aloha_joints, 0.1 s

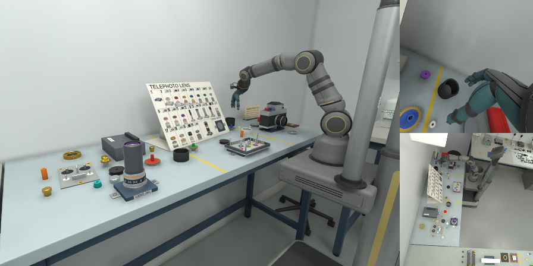R joints -17 23 -19 84 -16 43 40, 594 -22 122, 0 1 -100, 87 -50 0, 75, tips 13 -5 104, 20 83 106, 6 83 105. Torso joints 462. Base. Camera -224 948 314, 73 -62 -27, -65 -76 2
[-0.301, 0.399, -0.336, 1.465, -0.273, 0.756, 0.698, 0.93, 0.013, -0.005, 0.104, 0.020, 0.083, 0.106, 0.006, 0.083, 0.105, 0.462, 0.000, 0.000, 0.000]

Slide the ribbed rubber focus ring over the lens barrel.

[-0.362, 0.511, -0.413, 1.365, -0.327, 0.852, 0.944, 0.93, 0.013, -0.005, 0.104, 0.020, 0.083, 0.106, 0.006, 0.083, 0.105, 0.462, 0.000, 0.000, 0.000]
